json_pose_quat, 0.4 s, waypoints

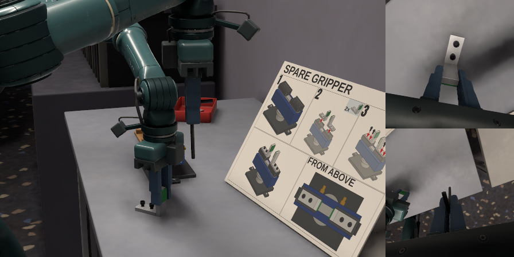R 390 -362 271, 1 0 -100, -17 -99 0, 5. L 387 -151 42, 1 -1 -100, 71 70 0, 24. Base. Camera 144 -1207 541, 27 91 -31, 96 -28 0
{"right": {"position": [0.390, -0.362, 0.271], "rotation": [0.000, 0.996, -0.084, 0.003], "gripper": 0.005}, "left": {"position": [0.387, -0.151, 0.042], "rotation": [0.004, 0.387, 0.922, -0.002], "gripper": 0.024}, "base": [0.000, 0.000, 0.000]}

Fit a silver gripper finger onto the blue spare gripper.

{"right": {"gripper": 0.000}, "left": {"position": [0.387, -0.151, 0.052], "gripper": 0.000}}
